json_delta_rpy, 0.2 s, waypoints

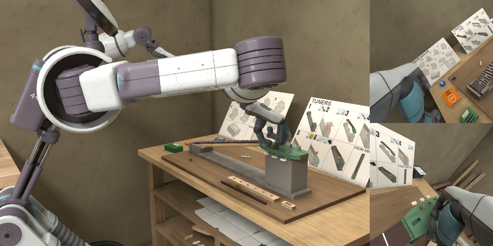R 709 -170 169, 5 -6 -100, 62 -78 7, 0, tips 24 44 133, 27 72 136, 9 56 79. L 563 518 350, 0 0 -100, -100 0 0, 42, tips 22 -16 147, 21 -101 148, 9 -55 93. Base. Camera -18 -1274 566, 33 92 -23, 94 -35 -4

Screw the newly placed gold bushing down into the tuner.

{"right": {"position": {"x": 0.6, "y": -2.0, "z": 0.0}, "rotation": {"roll": -0.2, "pitch": 0.7, "yaw": 20.0}, "grip": 0.01, "thumb": {"thumb_x": 1.0, "thumb_y": -2.0, "thumb_z": 0.0}, "index": {"index_x": 0.0, "index_y": 0.7, "index_z": 0.0}, "middle": {"middle_x": 0.0, "middle_y": 0.0, "middle_z": -0.1}}, "left": {"position": {"x": -1.0, "y": -1.4, "z": 1.5}, "rotation": {"roll": 0.0, "pitch": -0.1, "yaw": 0.0}, "thumb": {"thumb_x": -0.9, "thumb_y": -0.8, "thumb_z": -0.2}, "index": {"index_x": -0.1, "index_y": 0.0, "index_z": 0.0}, "middle": {"middle_x": 0.0, "middle_y": 0.0, "middle_z": -0.5}}}
